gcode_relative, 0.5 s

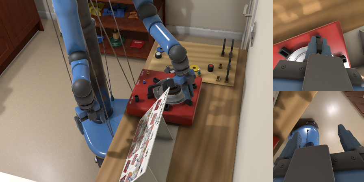R 402 -487 146, 4 -3 -100, -34 -94 2, 94. L 659 -89 128, 34 -6 -94, -18 -98 0, 14. Base. Camera 1166 -1031 1259, -46 52 -71, 80 60 -8

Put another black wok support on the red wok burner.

T2 G91 G1 X1.2 Y0.3 Z-19.0 A0.0 B0.0 C0.0 S0.0
